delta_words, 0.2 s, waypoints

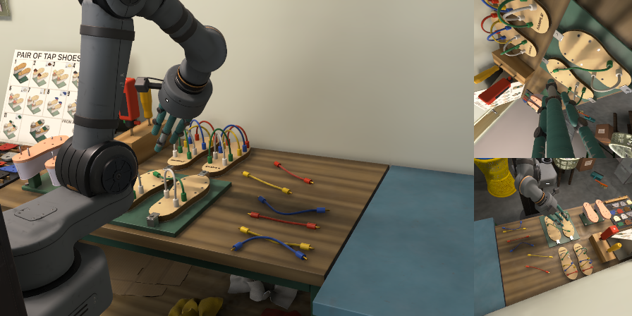R -194 451 1219, -41 77 49, 61 63 -48, 36. Base. Camera 598, -2 39 92, 100 6 0

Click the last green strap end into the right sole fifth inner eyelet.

R left 4 down 42 away 11 tipaway 4 cw 5 tipleft 8 B500500500
